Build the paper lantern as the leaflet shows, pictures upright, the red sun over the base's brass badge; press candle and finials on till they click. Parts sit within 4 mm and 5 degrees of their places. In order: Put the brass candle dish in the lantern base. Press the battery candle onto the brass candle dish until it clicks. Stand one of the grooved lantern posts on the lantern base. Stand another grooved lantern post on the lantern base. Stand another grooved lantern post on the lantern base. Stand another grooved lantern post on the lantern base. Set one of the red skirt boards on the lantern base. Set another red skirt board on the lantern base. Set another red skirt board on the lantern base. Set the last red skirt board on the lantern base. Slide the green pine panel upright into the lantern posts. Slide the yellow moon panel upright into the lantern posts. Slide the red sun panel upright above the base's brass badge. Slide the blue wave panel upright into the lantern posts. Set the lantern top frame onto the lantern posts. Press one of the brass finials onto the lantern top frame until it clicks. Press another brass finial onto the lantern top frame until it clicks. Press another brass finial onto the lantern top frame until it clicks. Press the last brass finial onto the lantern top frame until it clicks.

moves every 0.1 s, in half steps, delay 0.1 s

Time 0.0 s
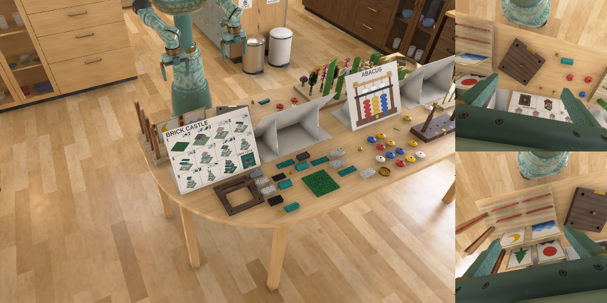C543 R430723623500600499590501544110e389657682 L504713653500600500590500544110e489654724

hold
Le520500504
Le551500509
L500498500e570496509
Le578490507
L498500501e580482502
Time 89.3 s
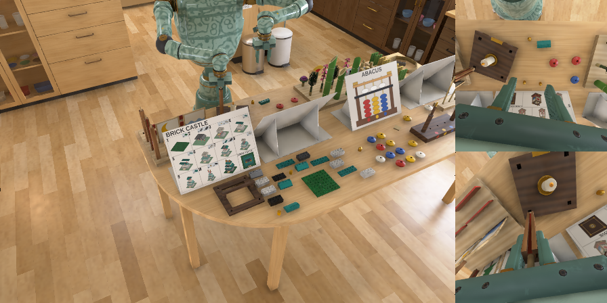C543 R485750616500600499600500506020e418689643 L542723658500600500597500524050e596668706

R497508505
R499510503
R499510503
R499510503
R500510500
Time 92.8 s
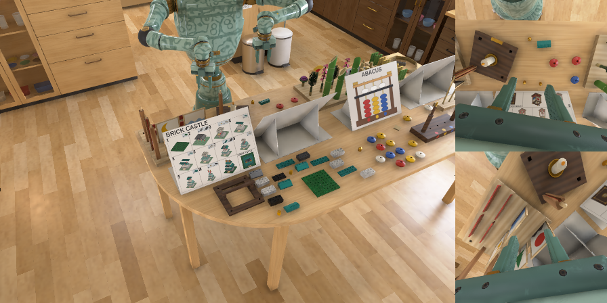C543 R460733610500600499597500475046e393677642 L542723658499600500597501524050e596668706

R392498469500536500500
R392498469500536500500
R392498469500538500500
R394498469502538499500
R394498471502536499500
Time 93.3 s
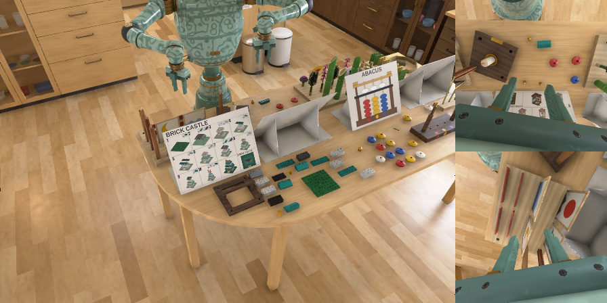C543 R430732602500600499582499443046e374675649 L542723658499600500597501524050e596668706

R392498469500536500500
R392498469500538500500
R394498471500538500500
R399498471500536500500
R419498477500528500500
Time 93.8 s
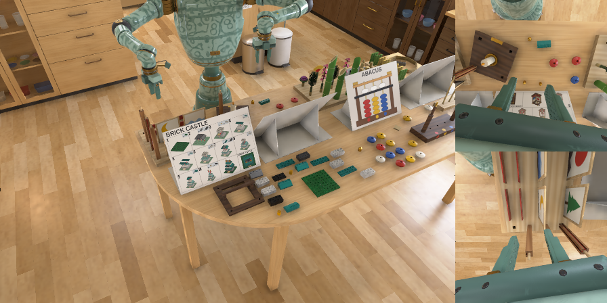C543 R401732594501600500558500418046e364673656 L542723658499600500597500524050e596668706

R443498485501520502500
R470500493499510503500
R491500499
hold
hold
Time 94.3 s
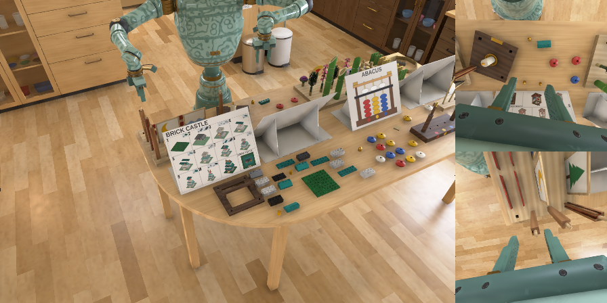C543 R391732591500600500547500412046e363673657 L542723658500600500597500524050e596668706

R493522492
R484544482500498500500
R482554483
R488554489
R494552495
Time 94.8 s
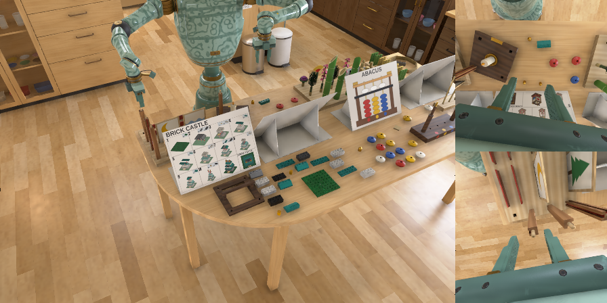C543 R388741588500600500548500412046e366678656 L542723658500600500597500524050e596668706

R497550499
R500550500500500500500
R500550500
R500546500
R500538500
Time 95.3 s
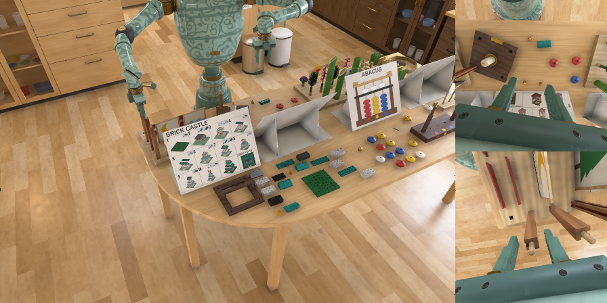C543 R388755587500600501548500412046e369684655 L542723658500600500597500524050e596668706

R501520502
hold
R500500500
R498500501500500500460
R500498500500500500460
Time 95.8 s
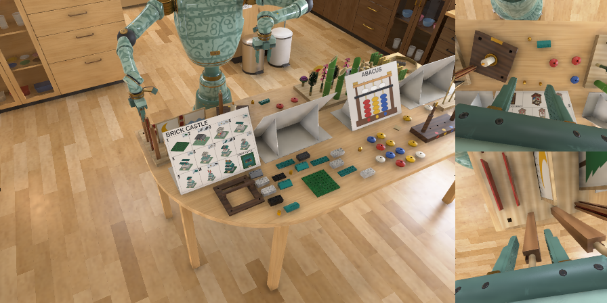C543 R388759587500600500548500412046e370685655 L542723658500600500597500524050e596668706

R500498500500500500466
hold
R501498502
hold
hold
R498476501 L519498513
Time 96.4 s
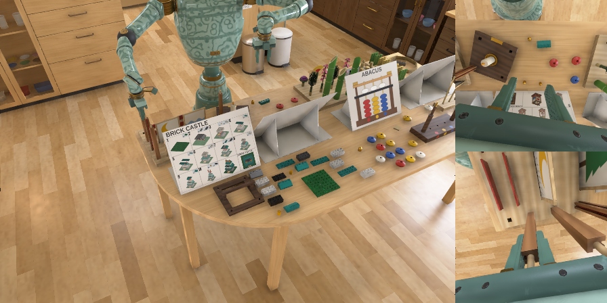C543 R388759587500600500548500412020e370685655 L542723658500600500597500524050e596668706

R498450501 L541498525
R499424503 L557498534
R504410505500496500500 L560500538
R518408511500486500500 L550500532
R536416520500478500500 L536500522
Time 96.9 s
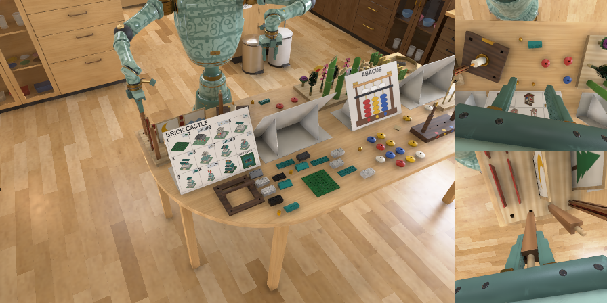C543 R388742588500600500550500413020e365677656 L554723665499600500597501524050e603668720

R563452533500476500500 L518498511
R590482545502476499500 L508498504501500497500
R600498552503478501500
R603500553502480499500
R602500551502480499500
